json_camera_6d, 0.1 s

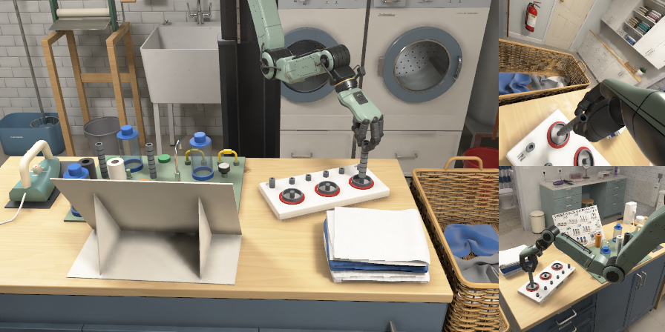R 339 -67 1473, 4 87 49, 54 39 -74, 12, tips 20 42 149, 31 73 150, 7 72 149, -13 52 67. Camera 1725, -2 -86 -51
{"arm": {"position": [0.339, -0.067, 1.473], "rotation": [0.840, -0.296, 0.455, 0.541, 0.392, -0.744], "gripper": 0.012, "thumb": [0.020, 0.042, 0.149], "index": [0.031, 0.073, 0.150], "middle": [0.007, 0.072, 0.149], "ring": [-0.013, 0.052, 0.067]}}

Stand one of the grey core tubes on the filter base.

{"arm": {"position": [0.340, -0.065, 1.475], "rotation": [0.840, -0.296, 0.455, 0.541, 0.393, -0.744], "gripper": 0.000, "thumb": [0.021, 0.056, 0.144], "index": [0.029, 0.064, 0.147], "middle": [0.007, 0.067, 0.147], "ring": [-0.013, 0.052, 0.067]}}
